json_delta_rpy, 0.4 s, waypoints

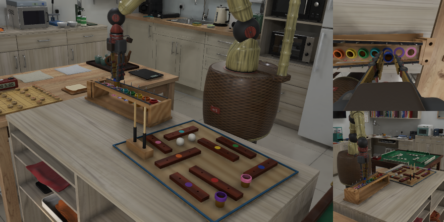R 540 -363 158, 0 -1 -100, 16 -99 1, 32. Base. Camera 1350 944 607, -61 -70 -38, -76 64 5

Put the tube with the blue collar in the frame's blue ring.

{"arm": {"position": {"x": 0.4, "y": 2.6, "z": 0.1}, "grip": 0.00}}
